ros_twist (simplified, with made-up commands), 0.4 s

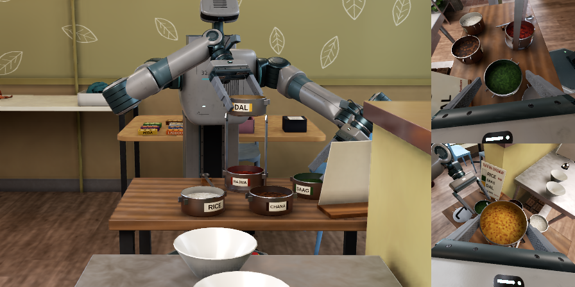R 635 -7 258, 64 29 -71, 41 -91 0, 116. L 742 189 68, -6 -67 -74, -100 9 0, 128. Base. Camera 2217 -369 464, -97 16 -20, 17 99 0

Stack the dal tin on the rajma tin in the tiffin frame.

right_twist: {linear: {x: 0.000, y: 0.000, z: -0.120}, angular: {x: 0.00, y: 0.00, z: 0.00}}
right_gripper: {position: 0.106}
left_twist: {linear: {x: -0.004, y: -0.037, z: -0.067}, angular: {x: 0.00, y: 0.00, z: 0.00}}
left_gripper: {position: 0.128}
cmd_vel: {linear: {x: 0.000, y: 0.000}, angular: {z: 0.000}}
